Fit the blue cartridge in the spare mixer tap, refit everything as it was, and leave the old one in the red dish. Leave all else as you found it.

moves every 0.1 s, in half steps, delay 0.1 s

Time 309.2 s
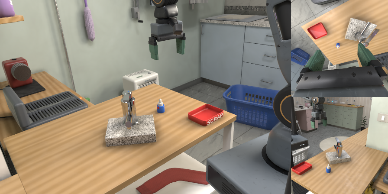C525 R514559461500600500411500455094e572497401

hold
R489506499500504500500
R473518499500508500500
R450532500500514500500
R431544501500520500500
R419552498500526500500
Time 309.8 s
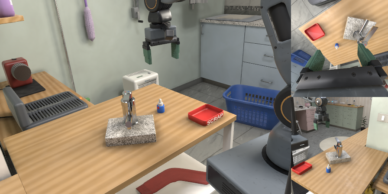C525 R504565461500600500407500464094e565500405

R415556496500526500500
R415554496500526500500
R419554498500526500500
R425548499502524501500
R434542500502520501500
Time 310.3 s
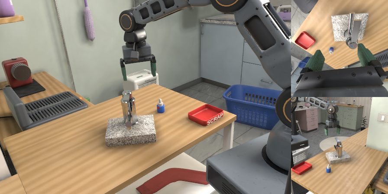C525 R483579461501600500401501487094e549511412

R448532499501514503500
R463526500499510502500
R478514499499508502500
R487506499
R496502500
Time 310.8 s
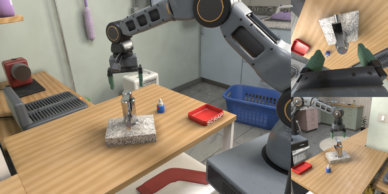C525 R474585460500600500400500496094e543517414

hold
hold
hold
hold
R500518509500500500470
R497536517
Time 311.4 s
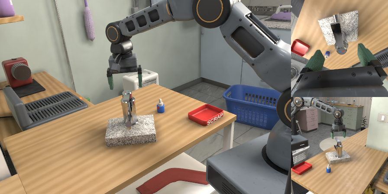C525 R474586461500600500400500496094e542518415

R497550526
R497552526501498498500
R497546521
R498534515
R500516509
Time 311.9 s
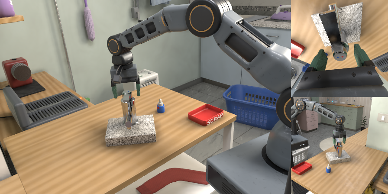C525 R473597466501600500400501495067e539524419

hold
R500500500
R501500498499500502463
hold
R500500500500500500500
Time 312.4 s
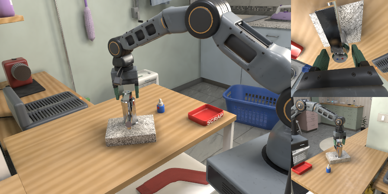C525 R473598467500600500400500495060e539524420

R500500500
hold
hold
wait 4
R502488501
R502476501
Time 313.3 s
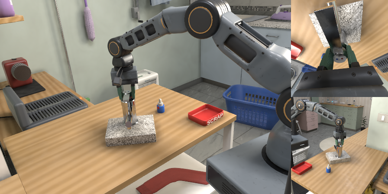C525 R473598467500600500400500495037e539524419

R502462501
R502456501
R500478500
R500492500
hold
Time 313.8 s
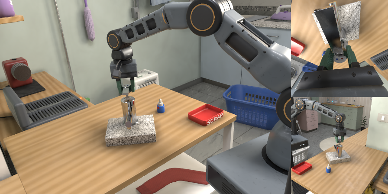C525 R473592467500600500400500495037e540523419

hold
R501490482503506499500
R502482460506512501500
R502484430511518501500
R504496411512522500500
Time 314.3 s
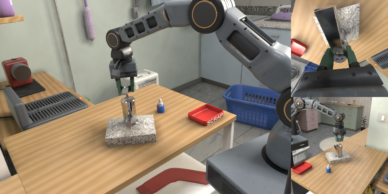C525 R473589462500600503400500501037e542517413

R504510402513526498500
R504522402514526496500
R504538406514526496500
R506550412513528498500
R507564422513528498500
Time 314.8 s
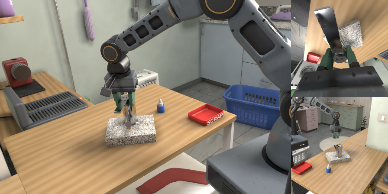C525 R474595437504599515403501524037e543511400

R506574432514526496500
R505586446513526493500
R505594459513526493500
R504598472512528495500
R504596484512526495500
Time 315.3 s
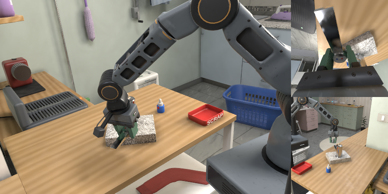C525 R476617422514596525411501546037e533519395

R504582493507518495500
R501564498504508497500
R500540500
R501524498
hold
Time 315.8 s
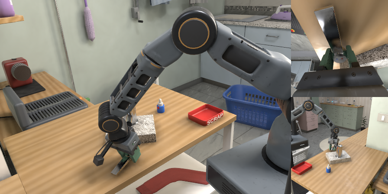C525 R476634421519594528417500556037e525528396

R500502500
hold
hold
hold
R500500500500500500517
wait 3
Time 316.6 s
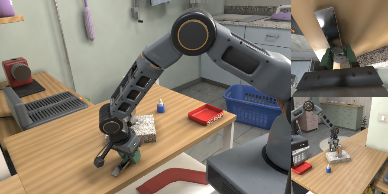C525 R476635421519594528417500556041e525528395

hold
hold
hold
hold
R500476500
R500448500500500500519
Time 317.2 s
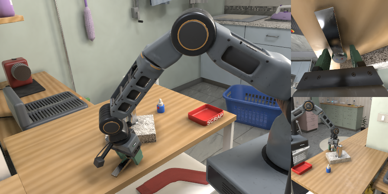C525 R476633421519594528417500556054e526527395

R499420502496500503500
R500404504493500505500
R498394512489500508500
R496394523486500508500
R493402542486500508500
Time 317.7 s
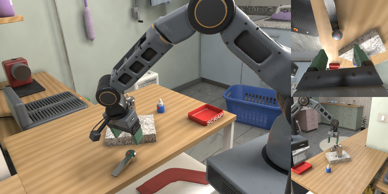C525 R476609423514597521417500555073e537514396

R490412559486502508500
R489428574486502508500
R488444587486500508500
R487466598488500509500
R487482601488500509500
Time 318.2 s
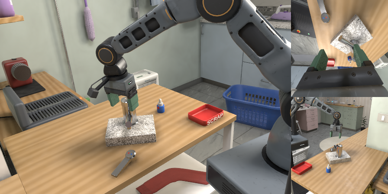C525 R473591443506599509417500556073e542513405

R490496593489500508500
R490504579490500506500
R492508560493500505500
R495508543495500504500
R498504524
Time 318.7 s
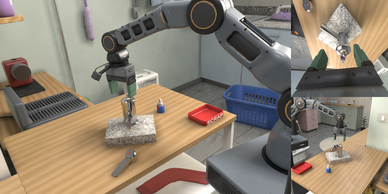C525 R470592461501600500417500556073e539522416

R499502511499500502500
hold
hold
hold
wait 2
R504516505
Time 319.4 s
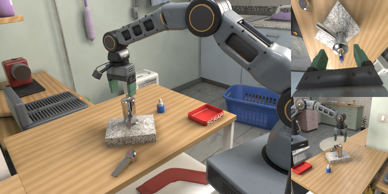C525 R470592463500600500417500556073e539523417

R509534509
R512550516
R512552516
R511544513
R507530508
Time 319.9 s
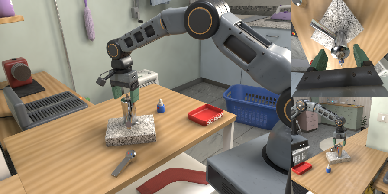C525 R473602466500600500417500556073e538526420

R504516505
hold
hold
R500498500500500500470
hold
hold
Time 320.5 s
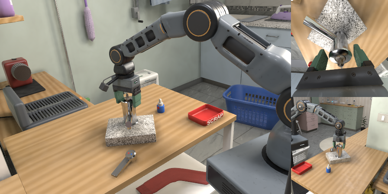C525 R473605467500600500417500556073e538526420

hold
hold
hold
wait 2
R503488499
R503474499
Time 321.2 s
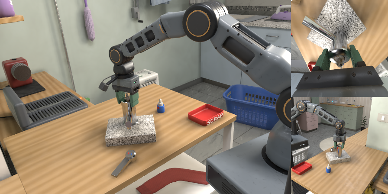C525 R473605467500600500417500556054e538526420

R503452499
R503438499
R500448500
R498456499
R500472500
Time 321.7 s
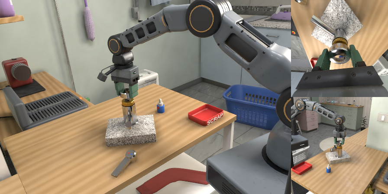C525 R473594467500600500417500556054e540523419

hold
R500500500
hold
R504498500500498500500
R521492507500480500500
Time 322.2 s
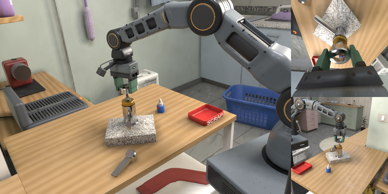C525 R473591466500600500417500556054e540522419

R547486515500460500500
R576486519500436500500
R596494526500420500500
R604516528498410499500
R597540527498408499500
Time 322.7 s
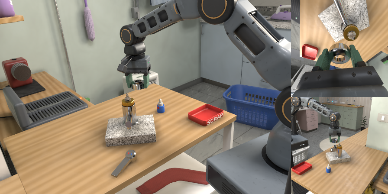C525 R490589471499600500400499509054e551513418

R582568521500408500500
R566584516501406498500
R549598511501406498500
R532606509500408500500
R520610504500408500500
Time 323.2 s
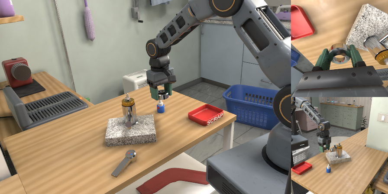C525 R508610476500600500426500432054e554515424

R512608502500412500500
R506594501500434500500
R503576502500460500500
R502548501
R500528500
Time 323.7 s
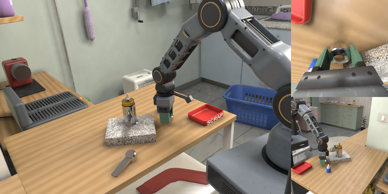C525 R510634477500600500475500403054e549525431

R500512500500500500500
hold
hold
R500502500500500500500
R500500500500500500516
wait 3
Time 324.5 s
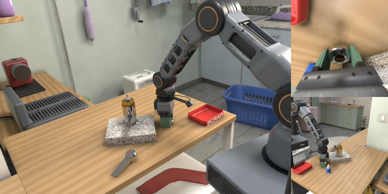C525 R510636477500600500476500403054e548526432

hold
R500498500
hold
hold
hold
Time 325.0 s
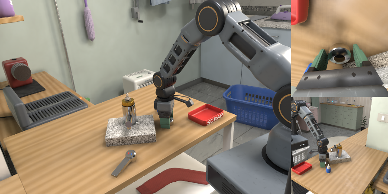C525 R510636477500600500476500403070e548526432

R500478500
R500454500500504500496
R498430499500532500500
R496422500500562500500
R491418500500584500500
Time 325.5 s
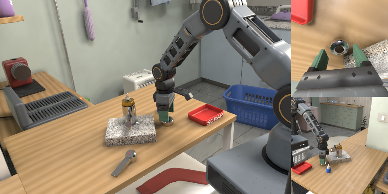C525 R510623477500600500455500411067e552519427

R486420497500596500500
R478422495500600500500
R470426492500602500500
R459432491500602500500
R453438490500602500500
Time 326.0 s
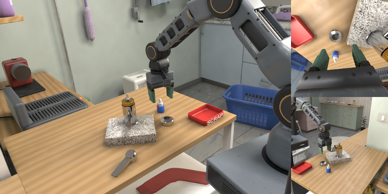C525 R503603475500600500402500478066e554513421

R443448487500600500500
R437456486500600500500
R429466483500602500500
R426474481500602500500
R424484481500600500500
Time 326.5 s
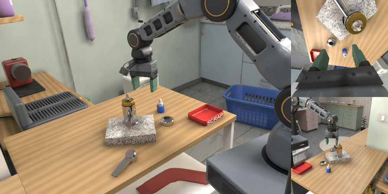C525 R487592471500600500422500563066e547516419

R426492481500598500500
R434498484502588501500
R443502487502574501500
R457502490500558500500
R467504493500542500500
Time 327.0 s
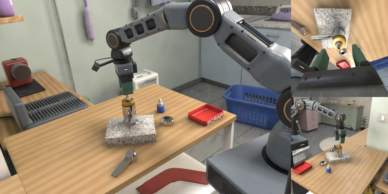C525 R471592467501600500484500599066e538525419

R481502496502524501500
R492502498502510501500
hold
hold
hold
hold
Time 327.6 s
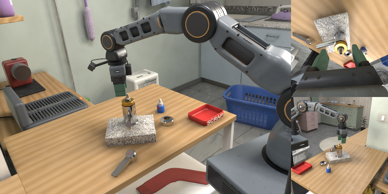C525 R468592466500600501495499600066e536527419

hold
R506516501
R515532502497500501500
R520546502
R521550503
R518544501
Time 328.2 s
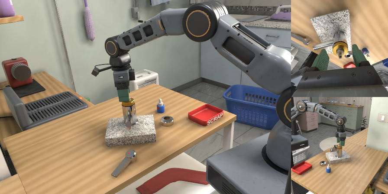C525 R471600467500600499495501600066e537526420

R513530501
R506514501
hold
R500500500
R501498498500500500470
hold
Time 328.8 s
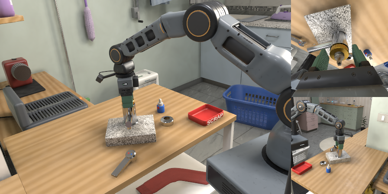C525 R473605467500600499495501600066e538526420

R500500500
hold
hold
hold
hold
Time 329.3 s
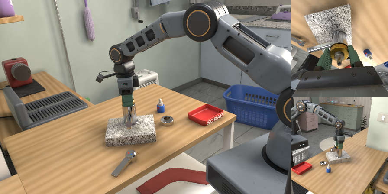C525 R473605467500600499495501600047e538526421

hold
R500498500500456500500
R500496500500412500500
R500494500500390500500
R500494500500388500500
R501492498500388500500
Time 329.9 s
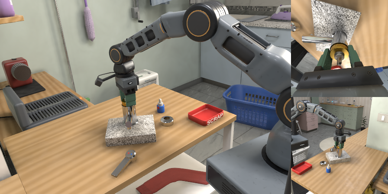C525 R473605467500600500440500580047e538526420

R501492498500388500500
R501492498500388500500
R501492498500388500500
R502492497500388500500
R502492497500388500500
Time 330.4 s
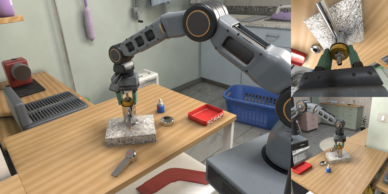C525 R473604467500600500400500492047e538526420

R502492497498388499500
R504492497498390499500
R504492497498390499500
R504492497498388499500
R504492497498388499500
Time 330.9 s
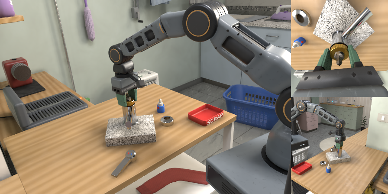C525 R473604467500600500452500412047e538526420

R504492497498388499500
R505492498498388499500
R505492498498388499500
R504492500498390499500
R504492500498390499500
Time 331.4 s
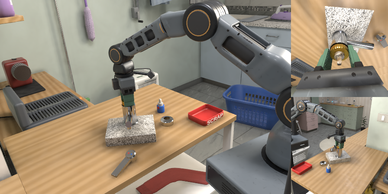C525 R473604467499600500548501412047e538526420

R504492500498388499500
R504492500499388497500
R503492502499388497500
R503492502499396497500
R502492501500432500500
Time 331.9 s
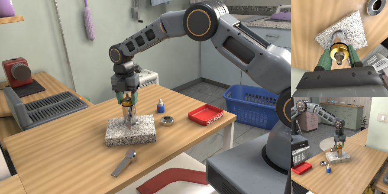C525 R473604467500600500600500493047e538526420

hold
hold
hold
R502492501501500498510
hold
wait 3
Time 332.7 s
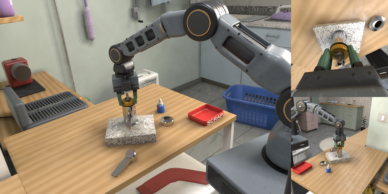C525 R473604467500600500599500513047e538526420

hold
hold
hold
R500504500500524500500
R502506501500566500500
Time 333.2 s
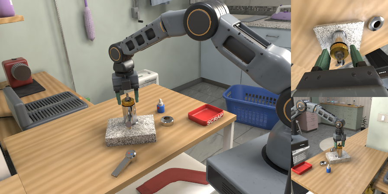C525 R473603467500600500600500507057e538526420

R502506501500596500500
R500504500500608500500
R500500500500610500500
R500500500500610500500
R500500500500610500500
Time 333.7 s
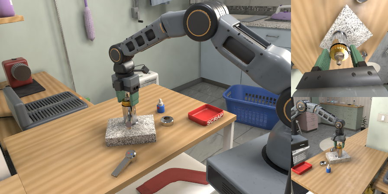C525 R473604467500600500566500425057e538526420

R501500498500610500500
R500498500500610500500
R500498500500608500500
R500500500500608500500
R500500500500610500500
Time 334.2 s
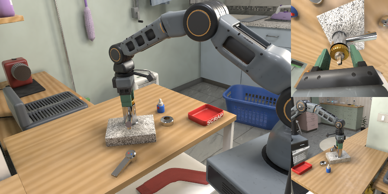C525 R473604467500600500474500403057e538526420

R500500500500610500500
R500500500500610500500
R500500500500610500500
R500500500500610500500
R500500500500610500500
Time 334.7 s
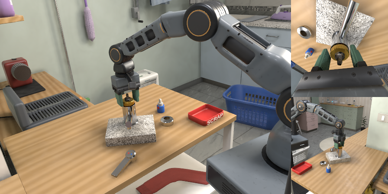C525 R473604467500600500405500468057e538526420

R500500500500608500500
R500500500500608500500
R500498500501610498500
R500498500501610498500
R500500500500610500500
